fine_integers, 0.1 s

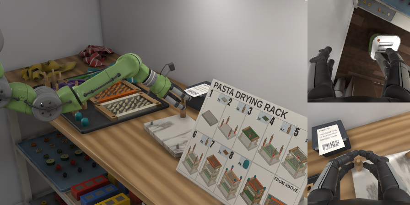R 608 -560 85, 58 -51 -64, -66 -75 0, 0, tips 18 -6 146, 18 7 146, -18 18 146, -18 -19 146. L 246 437 68, 0 0 -100, 0 -100 0, 126, tips 18 74 147, 18 -74 147, -18 -74 147, -18 74 147. Base. Camera -744 -1438 803, 73 55 -41, 58 -81 -5
60799,-56033,8464,24336,-9203,11442,0,1842,-636,14601,1842,657,14583,-1842,1785,14587,-1842,-1857,14609,24616,43672,6814,31409,-3,-31,12610,1842,7401,14657,1842,-7409,14653,-1842,-7409,14653,-1842,7409,14653,0,0,0

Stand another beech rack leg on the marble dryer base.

60754,-56028,8377,24277,-9298,11399,57,1842,-1036,14601,1842,957,14583,-1842,1685,14587,-1842,-1757,14609,24616,43660,6820,31408,-2,-17,12610,1842,7402,14656,1842,-7410,14652,-1842,-7410,14652,-1842,7410,14652,-17,-11,1
